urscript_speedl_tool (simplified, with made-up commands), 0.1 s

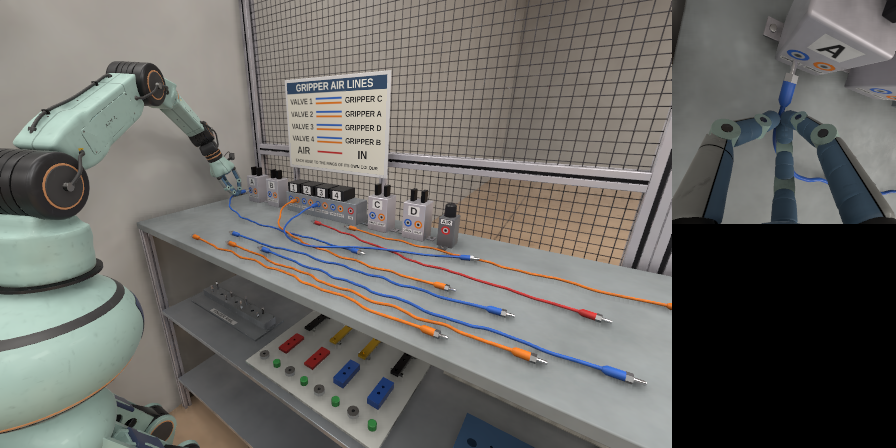R -409 306 1243, 33 92 24, 67 -5 -74, 0, tips 0 -14 147, 7 1 149, -3 3 148. Base. Camera 366, -1 34 94, 100 2 0

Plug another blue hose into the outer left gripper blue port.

speedl(in_tool([0.010, 0.003, 0.005, 0.00, 0.00, 0.00]), a=5)
rq_move(236)
set_thumb([0.000, 0.000, 0.000])
set_index([0.000, 0.000, 0.000])
set_middle([0.000, 0.000, 0.000])
set_base([0.000, 0.000, 0.00])
